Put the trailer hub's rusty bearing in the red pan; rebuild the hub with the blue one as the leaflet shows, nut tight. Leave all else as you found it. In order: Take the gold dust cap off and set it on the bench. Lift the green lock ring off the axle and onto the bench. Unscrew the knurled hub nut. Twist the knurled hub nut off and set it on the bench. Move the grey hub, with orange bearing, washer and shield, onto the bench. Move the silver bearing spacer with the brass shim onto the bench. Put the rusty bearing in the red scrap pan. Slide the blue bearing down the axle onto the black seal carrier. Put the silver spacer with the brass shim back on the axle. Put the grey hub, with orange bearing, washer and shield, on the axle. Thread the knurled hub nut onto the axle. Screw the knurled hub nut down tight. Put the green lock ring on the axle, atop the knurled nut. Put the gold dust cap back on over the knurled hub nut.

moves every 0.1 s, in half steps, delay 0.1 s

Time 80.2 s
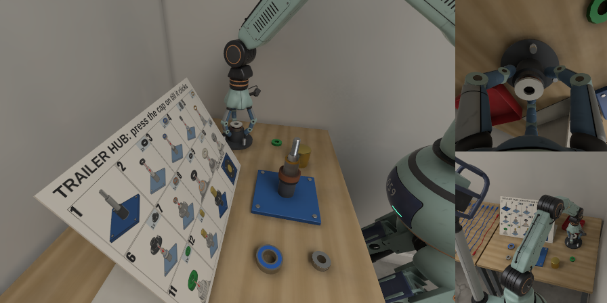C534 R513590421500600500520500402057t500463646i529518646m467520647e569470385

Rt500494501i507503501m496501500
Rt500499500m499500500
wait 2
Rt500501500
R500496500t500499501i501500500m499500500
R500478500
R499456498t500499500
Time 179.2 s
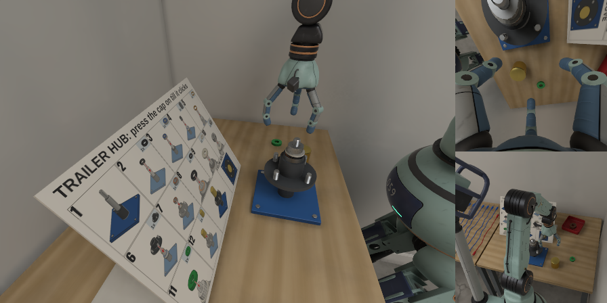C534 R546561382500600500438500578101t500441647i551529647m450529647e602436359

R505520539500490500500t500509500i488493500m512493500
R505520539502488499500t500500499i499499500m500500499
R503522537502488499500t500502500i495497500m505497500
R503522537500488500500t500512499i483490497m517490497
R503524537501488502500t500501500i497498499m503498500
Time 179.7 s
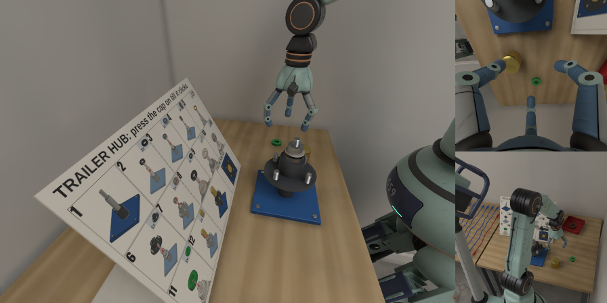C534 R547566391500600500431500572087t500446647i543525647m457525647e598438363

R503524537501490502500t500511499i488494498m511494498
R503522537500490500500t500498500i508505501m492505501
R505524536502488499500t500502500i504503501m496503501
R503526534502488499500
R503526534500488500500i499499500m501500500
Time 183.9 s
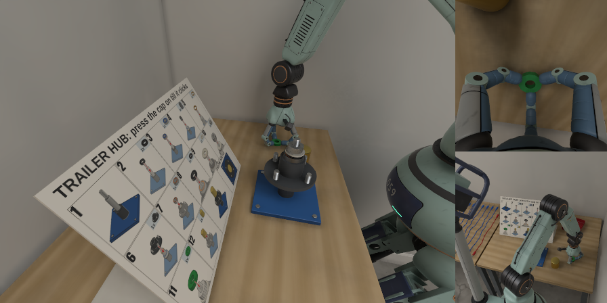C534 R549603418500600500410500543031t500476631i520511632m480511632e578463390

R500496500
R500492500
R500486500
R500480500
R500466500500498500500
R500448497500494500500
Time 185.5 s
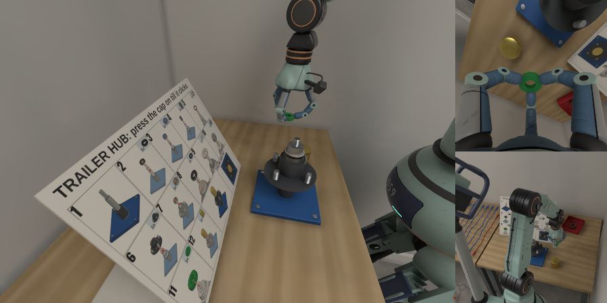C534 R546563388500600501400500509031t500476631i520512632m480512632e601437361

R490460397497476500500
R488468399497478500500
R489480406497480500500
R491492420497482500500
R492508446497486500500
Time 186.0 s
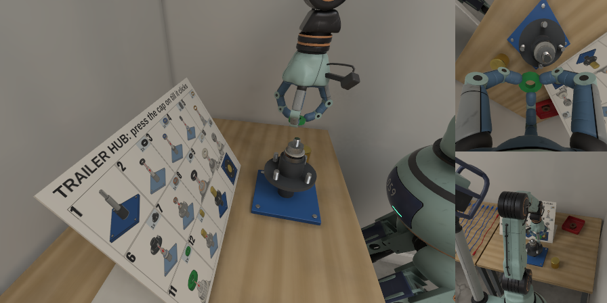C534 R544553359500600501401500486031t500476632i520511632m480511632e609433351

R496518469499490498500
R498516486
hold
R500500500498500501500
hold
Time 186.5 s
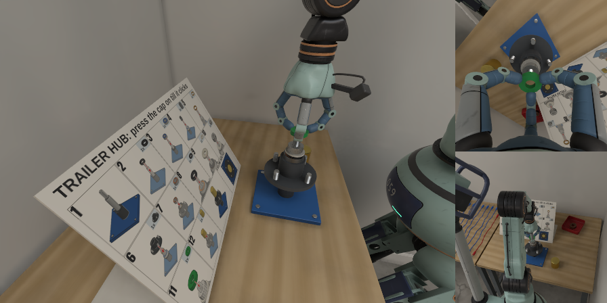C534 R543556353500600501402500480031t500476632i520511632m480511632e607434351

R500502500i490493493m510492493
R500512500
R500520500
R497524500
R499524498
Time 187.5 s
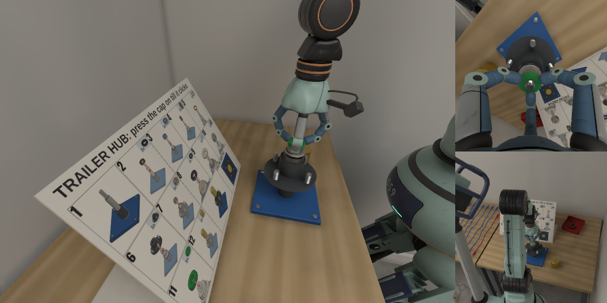C534 R543563353500600500402500480031t500475632i520511632m480511632e602436351

Rt500506499i492494497m508493496
Rt500496507i504501508m496501508
Rt500471517i527515518m474515518
Rt500452515i541524515m459524515
Rt500452506i541524506m460525506
hold
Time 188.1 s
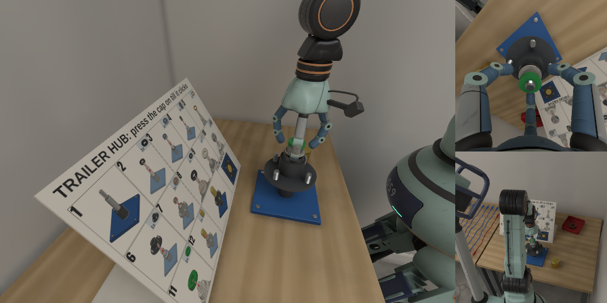C534 R543563353500600500402500480083t500449648i543524649m458523649e602436351

Rt500487497i515509497m486509497
Rm492504498
Rt500497500
Rt500498500
Rt500501500
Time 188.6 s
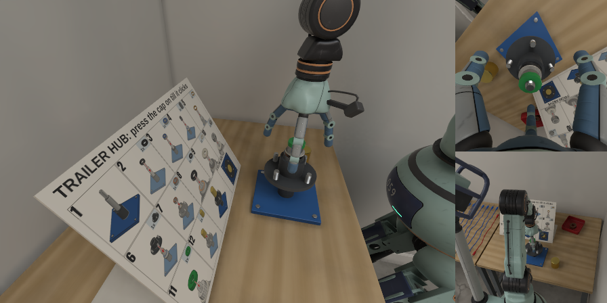C534 R543563353500600500402500480142t500417647i571541647m429540647e602436351

R500490500t500501500
R500470500
R500456500500498500500t500502501i496498501m503499501
R503452500500496500500t500507502i490495503m509495503
R510458505500494500500t500502501i498499501m502499501
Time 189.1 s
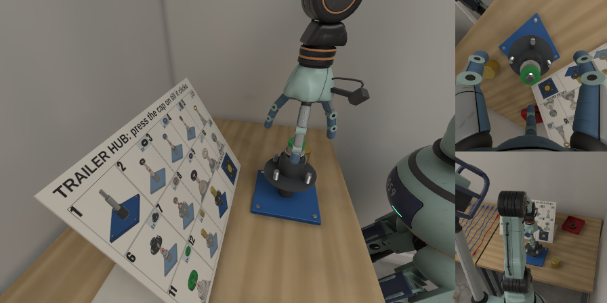C534 R543556353500600500402500479142t500419647i569540647m430540647e606434351

R521472511500490500500t500506502i493496503m508496503
R529486517500488500500t500501498i500500498m500500498
R533496522502488499500t500501498i500500498m500500498
R531504523500486497500t500501498i502501497m498501497
R528510526500486500500t500504500i499499499m501499499
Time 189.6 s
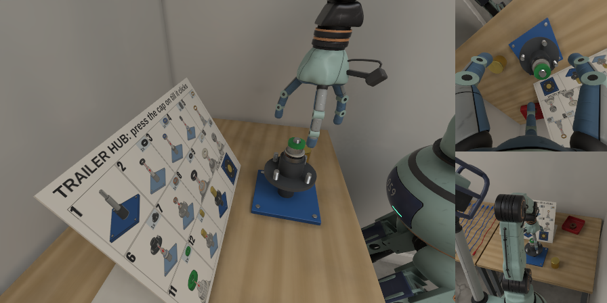C534 R550551358500600500405500468134t500424647i565538647m435537647e616431351

R527514527500488500500t500505500i497498499m503498499
R525514529502488499500t500505500i496498500m504498500
R522516528502486499500i496498500m504498500
R521518530500486500500t500502500i496498500m505498500
R519518531500488500500t500502500i496498500m504498500
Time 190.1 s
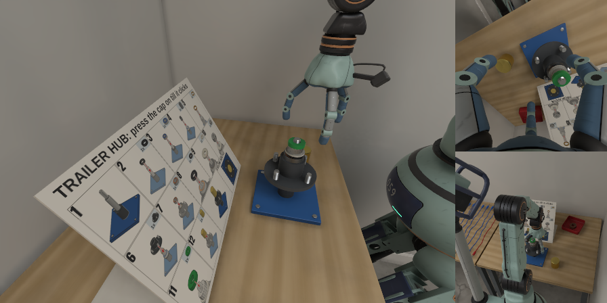C534 R557555366500600500410500456122t500431647i560534647m441534647e617431352

R516518531502488499500t500502500i496498500m504497500
R515522529502488499500t500508500i496497500m504497500
R514524531500486500500t500503500i496497500m504497500
R512522532501486502500t500508500i496497500m505498500
R509522532503488500500t500501500i496498500m505498500
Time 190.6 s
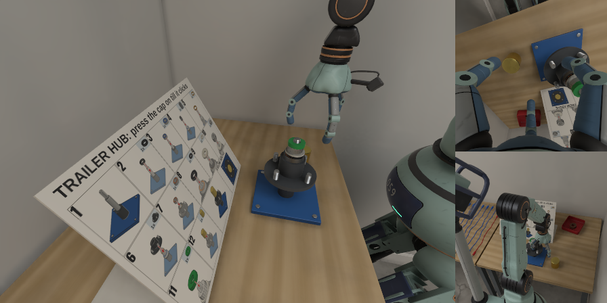C534 R561561373500600499415499447109t500437647i554531647m446531646e614432353

R508524530502488499500t500508500i495498500m505498500
R505526530500486500500t500501500i495498500m505497500
R505528530500486500500t500508500i496497500m504497500
R504528529502488499500t500501500i496497500m504497500
R503528527502488499500t500508500i496497500m504497500
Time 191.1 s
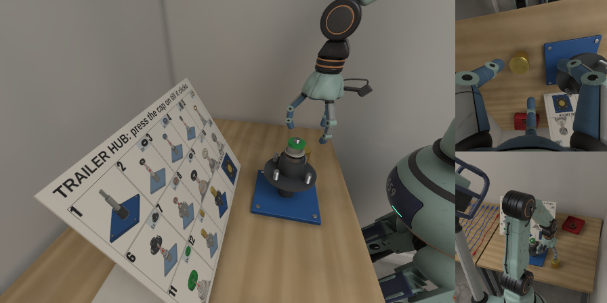C534 R562568382500600500423500436093t500445647i548527647m453527646e607434358

R500530527501488502500t500501500i495498500m504497500
R500532524501486502500t500508500i495498500m505497500
R500534521500486500500t500502500i496498500m505498500
R498536515500488500500t500504500i496497500m505498500
R496536511503488500500t500505500i496497500m504498500
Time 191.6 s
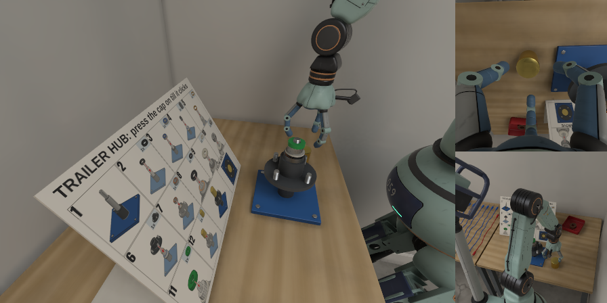C534 R562576388500600499431500427080t500451647i542524647m459523646e600438364

R498528507503490500500i496498500
R501514502t500501500i499500500m501499500
Rt500505499i493496499m507496499
R500500500t500502500i499499500m501499500
Rt500507499i493496499m507496499
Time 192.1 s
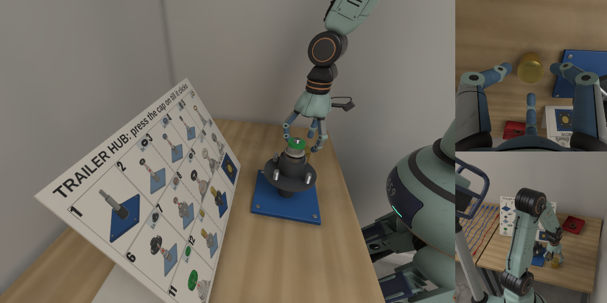C534 R562581389500600500435500424067t500457647i536521646m465520646e595441367

R500506500t500499500i502501500m497501500
R500520500
R500532500m496502501
R500538500
R500536500
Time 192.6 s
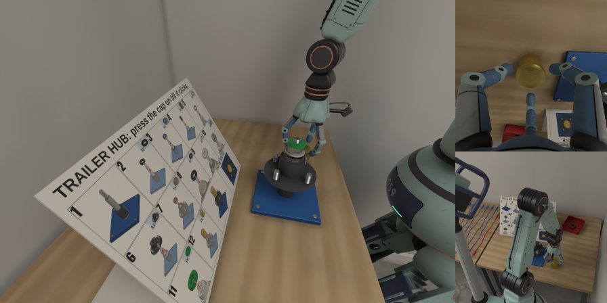C534 R562587389500600500435500424069t500457646i537521646m463521647e590444370

R500528500
R500516500
R500506500
hold
Rt500505500i496498501m504498500
Rm505498500
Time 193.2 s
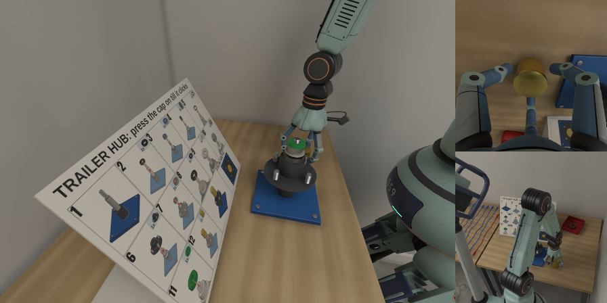C534 R562591389500600501435500424070t500457646i537521646m463521647e587447371

Rt500505500i496498500m505498500
Rt500505500i495497500m505497500
Rt500505500i495497500m505497500
Rt500505500m505497500
Rt500499500i495497500m501499500
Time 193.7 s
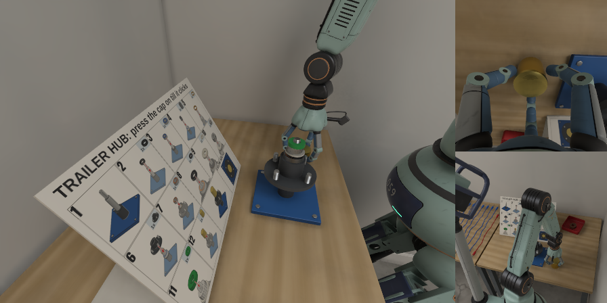C534 R562591389500600501435500424055t500465647i531518647m469518647e587447371

Rt500499500i498499500
Rt500515495i482490493m519489492
Rt500532486i465480478m537479478
Rt500542476i454473461m548473461
Ri455474463m547472463
Rt500540478i455474464
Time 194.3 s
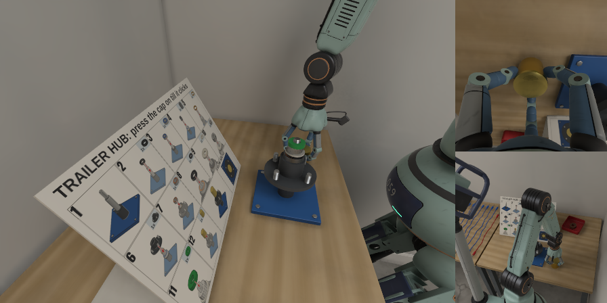C534 R562591389500600501435500424048t500468645i527515645m472518646e587447371

Rt500539478
Rm546471463
hold
R500496500
R500490500
R500482500500498500500
R502474499500496500500
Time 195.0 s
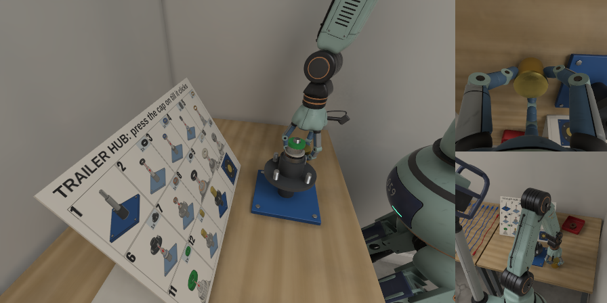C534 R562590389500600501435500424048t500468645i527516645m472518646e588446371

R499458496500492500500
R495440491500490500500
R490424482500486500500
R485414471499482498500
R480412459499480498500i454475464m545470463
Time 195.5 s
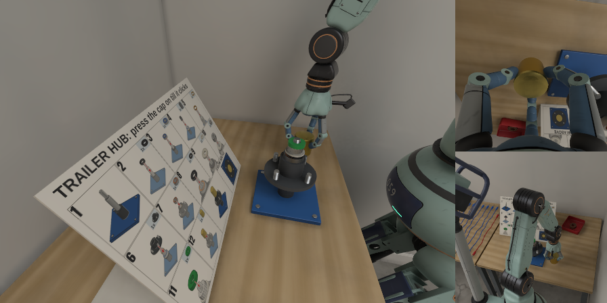C534 R561574386500600501443500418048t500468645i527516645m472518646e602436361

R475414453500478500500
R472416447500478500500
R470420441497480500500
R466426437497480500500
R463432434499480498500
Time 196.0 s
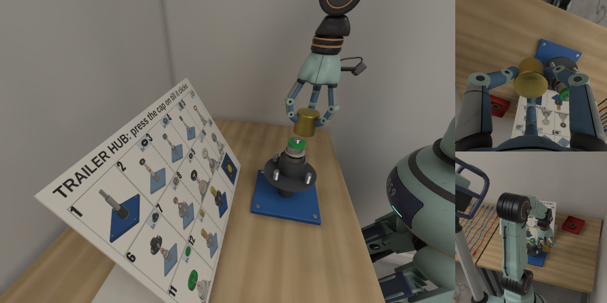C534 R554554374500600501458501409048t500468645i526516645m472517646e615431353

R465444433499482498500
R466458434497482500500
R470480444497484500500
R476500457497488500500
R485518474498492501500
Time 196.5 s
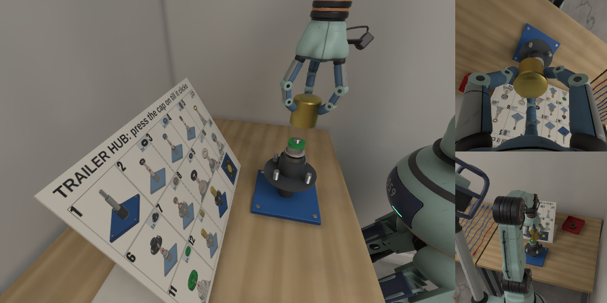C534 R545540357500600501474501403048t500468645i526516645m472517646e619431350

R491528487500494500500
R499520496500496500500
R500508500
hold
hold
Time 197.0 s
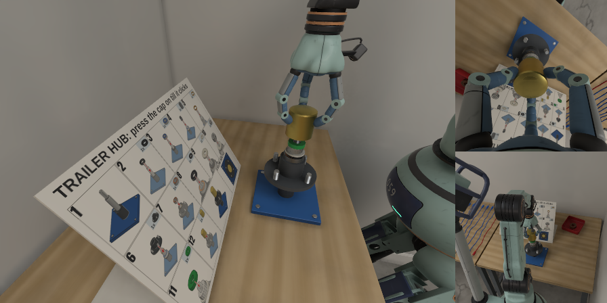C534 R543545353500600501479501402048t500468645i526516645m472517646e615431350

R500514500
R500530500
R500536500
R501538502
R501538502
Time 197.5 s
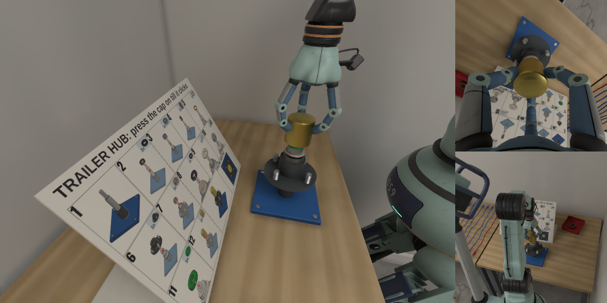C534 R543551353500600500479500402048t500468645i526516645m472517646e610433351

R500538500
R500530500
R500520500
R500508500
hold
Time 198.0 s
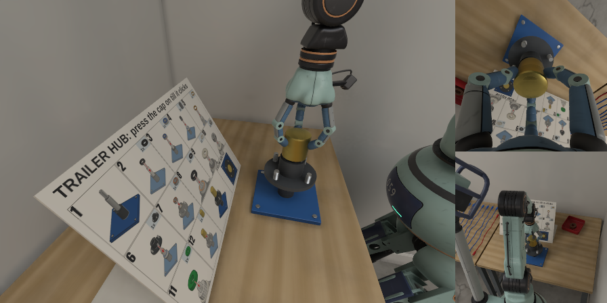C534 R544559353500600500479500402048t500468645i526516645m471517646e605434351

hold
R500504500
R500508500
R500510500
R500510500
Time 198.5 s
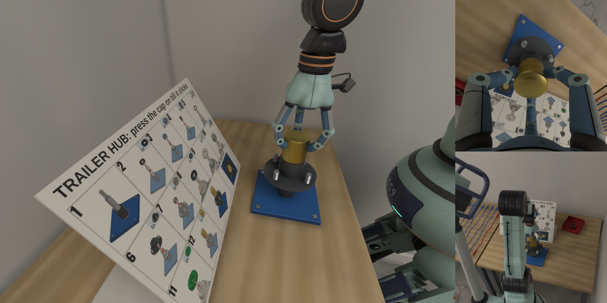C534 R543560353500600500479500402048t500468645i526516645m471517646e604435351

R500514500
R500516500
R502514499i456473464m547473463
hold
R502510499
R502506499
R502502499
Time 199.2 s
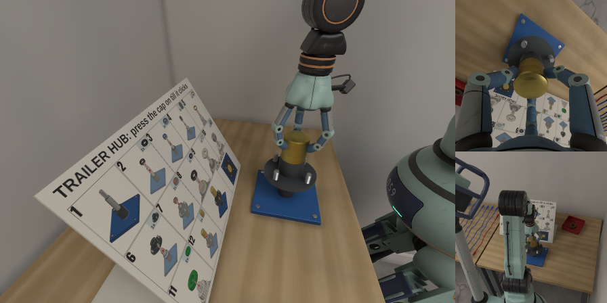C534 R543560353499600501479500402048t500468645i526516645m472517646e604435351

R500498500
R500496500
R502492499
hold
hold
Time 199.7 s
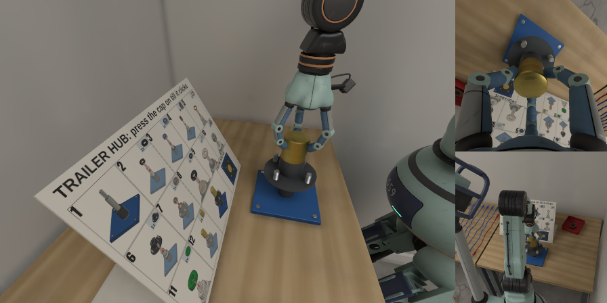C534 R543560353500600500479500402048t500468645i526516645m472518646e604435351

R500496500
R500500500t500531485i463479476m538477476
Rt500511497i486492495m515491495
Rt500499500i501500500m499500500
Rt500497500i502501500m498501500
Rt500496500i503502500m496502500
Rt500491500i509505500m492504500
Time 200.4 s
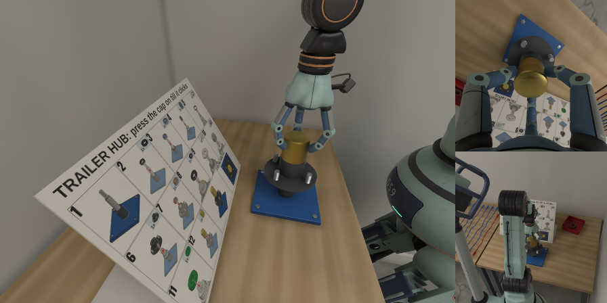C534 R543560353500600500479500402054t500465646i529517646m470519646e604435351

Rt500491501i509505500
Rt500495501i506503500m495502500
R500496500
R500480500m500499500
R500460500t500498500i502501500m499500500
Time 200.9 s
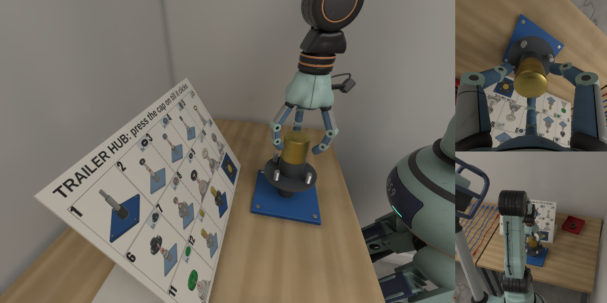C534 R543560353500600500479500402070t500457647i537521646m463522646e604435351

R500446500t500498500
R500440500t500496500i504502500m496502500
R500440500
R500440500t500495500i505503500m495503500
R500442500t500496500
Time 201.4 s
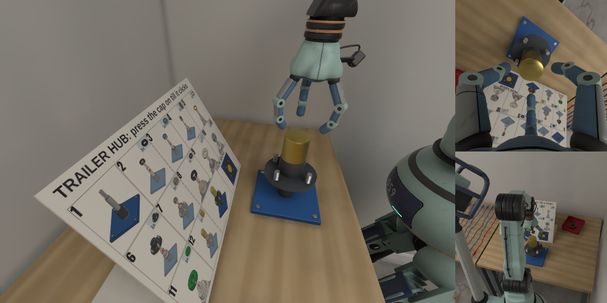C534 R543544353500600501479500402078t500453647i540523646m459523646e616431350

R500442500t500495500i505503500m495503500
R500446500t500496500
R498454501
R498474501
hold
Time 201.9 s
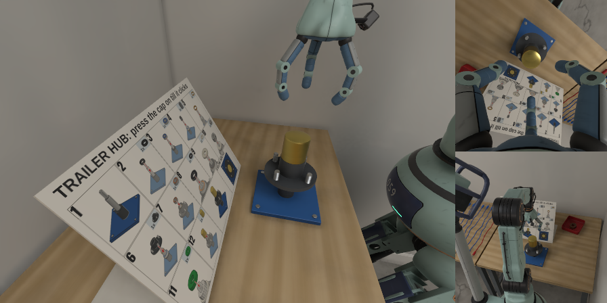C534 R543530353499600500479500402090t500447647i546526646m454526646e622430350

hold
hold
hold
hold
hold
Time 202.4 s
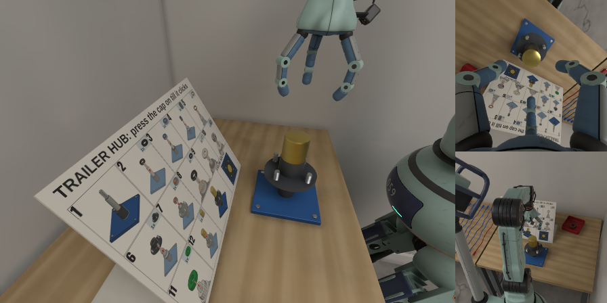C534 R543530353500600500479500402090t500447647i546526646m454527646e622430350

hold
hold
hold
hold
hold
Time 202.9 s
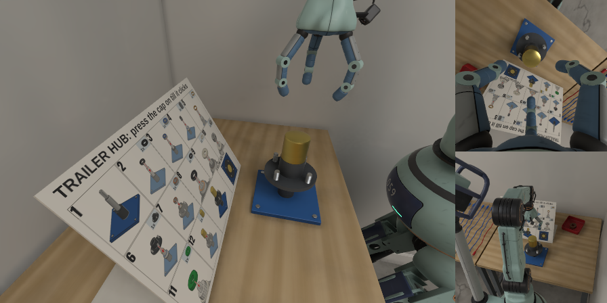C534 R543530353500600500479500402090t500447647i546526646m454527646e622430350

done
